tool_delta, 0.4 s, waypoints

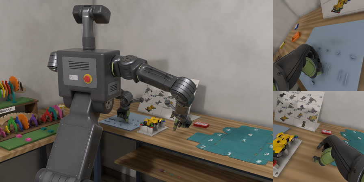R 232 617 1695, -28 85 44, 67 -15 73, 17, tips 15 24 124, 15 70 125, 7 44 74, -10 40 66, -21 39 60. L -72 668 1926, 0 100 0, 22 0 -97, 9, tips 18 -29 107, 18 -63 108, 6 -43 68, -10 -40 61, -21 -41 54. Base. Camera 664, 0 23 97, 100 0 0

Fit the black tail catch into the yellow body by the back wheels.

R500500500t500500500i500500500m500499499r500500500l500500499 L501501495500500500491t501496499i501505499m500499498r499498497l500499498 B500500500
